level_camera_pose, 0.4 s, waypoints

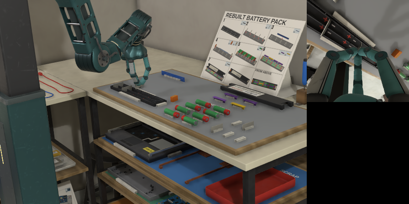R -86 519 1795, 11 99 3, 68 -6 -73, 3, tips 0 -10 152, 7 4 152, -9 5 151. Base. Camera 594, -2 32 95, 100 6 0
R479630699511599503568494427003t500500500i500500500m500500500 B500500500

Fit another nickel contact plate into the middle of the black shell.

R475635702501600500556500417000t500505498i498497498m500498499
